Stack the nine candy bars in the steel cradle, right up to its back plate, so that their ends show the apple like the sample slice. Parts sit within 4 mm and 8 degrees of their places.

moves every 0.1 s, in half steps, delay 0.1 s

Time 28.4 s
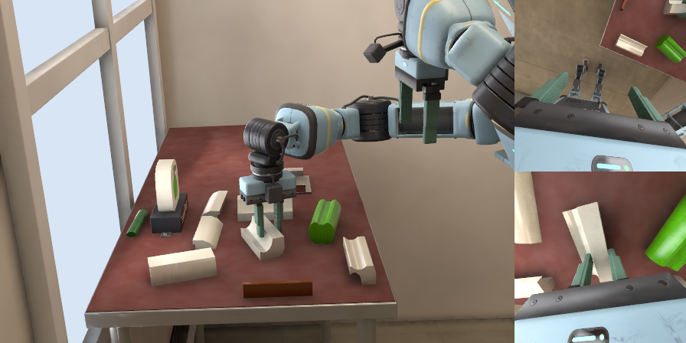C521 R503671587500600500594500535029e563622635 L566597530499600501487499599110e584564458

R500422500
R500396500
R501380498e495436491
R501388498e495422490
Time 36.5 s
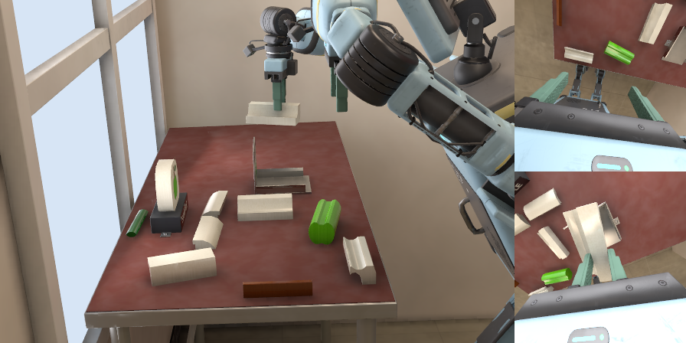C521 R513626681499600498521502598028e580600710 L539597583499600501501499600110e546564509

R518610520500478500500
R509614510500490500500e532526512
R503598503e519518507
R500572500e509516504
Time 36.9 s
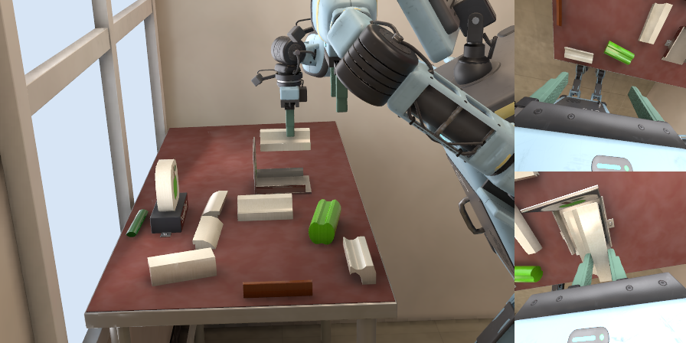C521 R518648686500600498501502600028e590608715 L539597583500600501501499600110e546564509

R501540498
hold
R500496500
hold
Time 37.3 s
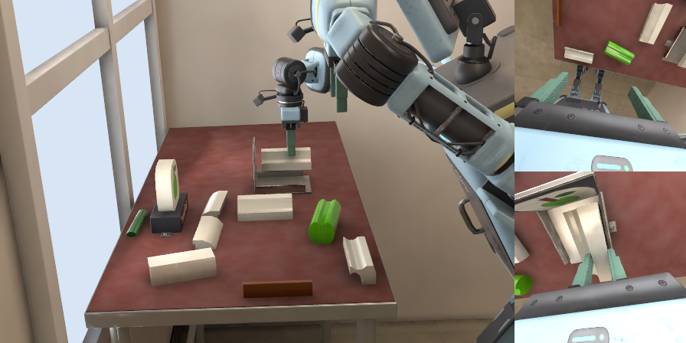C521 R518659686500600498501502600028e591610716 L539597583500600501501499600110e546564509

hold
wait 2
R491510501502498501500
R485522500
R487530501
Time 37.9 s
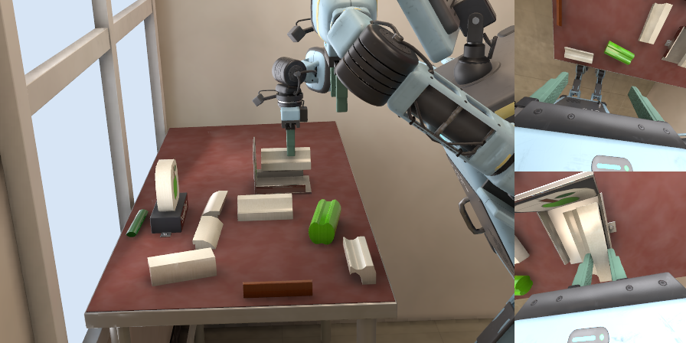C521 R518659687499600498500502600028e591610715 L539597583499600501501499600110e546564509

R491530501499500502500
R496524500
R496516499
R496510499
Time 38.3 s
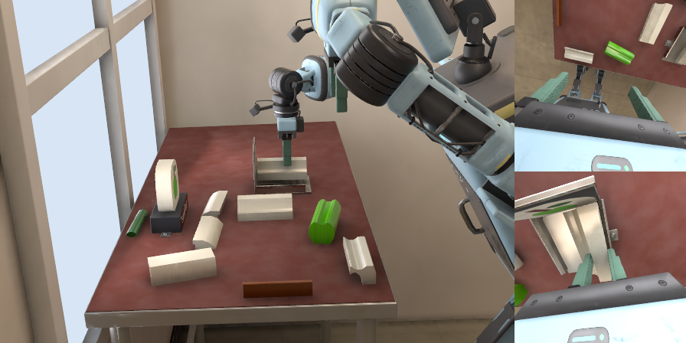C521 R515666687499600498500502600028e589612715 L539597583500600501501499600110e546564509

R494508500
hold
R498502499500500500511
hold
